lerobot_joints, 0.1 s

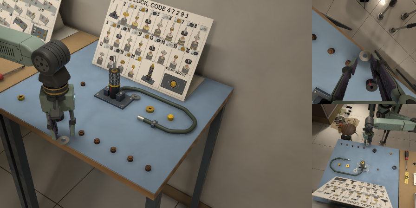R joints -53 107 73 132 68 91 57, 547 -101 35, 3 0 -100, -66 76 -2, 36. Torso joints 577. Base. Camera 80 -643 679, 70 37 -61, 52 -85 8
{"j1.pos": -52.6, "j2.pos": 107.0, "j3.pos": 72.6, "j4.pos": 132.3, "j5.pos": 67.8, "j6.pos": 90.8, "j7.pos": 56.5, "grip.pos": 30, "t1.pos": 577.0, "forward.pos": 0.0, "left.pos": 0.0, "turn_left.pos": 0.0}

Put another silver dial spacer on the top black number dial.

{"j1.pos": -56.5, "j2.pos": 102.9, "j3.pos": 72.6, "j4.pos": 129.9, "j5.pos": 62.8, "j6.pos": 88.0, "j7.pos": 50.6, "grip.pos": 33, "t1.pos": 577.0, "forward.pos": 0.1, "left.pos": 0.2, "turn_left.pos": 0.0}
